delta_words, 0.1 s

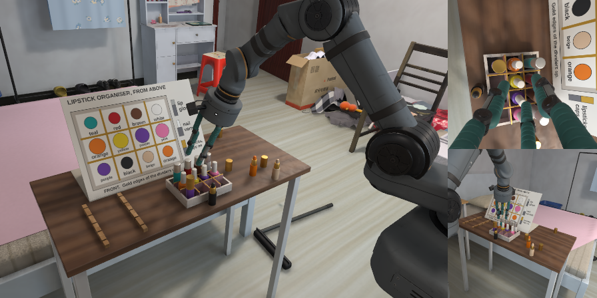R -44 478 821, -34 94 9, -91 -35 21, 39. Base. Camera 1375, 3 48 87, 100 -6 0

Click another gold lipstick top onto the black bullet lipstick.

R right 28 down 3 away 43 tipleft 3 B500500500
